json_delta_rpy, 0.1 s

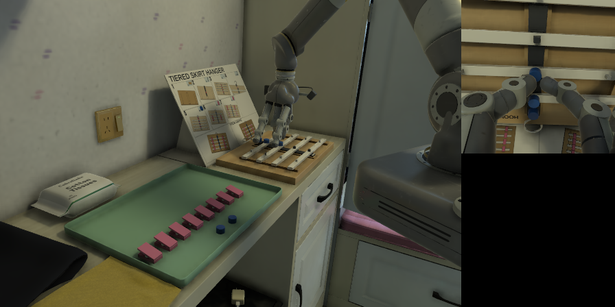R 647 -73 80, 0 1 -100, -47 88 1, 4, tips 0 -14 175, 30 111 168, 0 13 177, -30 115 165. Base. Camera -228 649 418, 80 -49 -34, -51 -86 2

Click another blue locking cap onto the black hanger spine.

{"arm": {"position": {"x": -9.5, "y": 12.3, "z": 3.8}, "grip": 0.12, "index": {"index_x": 0.0, "index_y": 1.8, "index_z": -1.6}}}
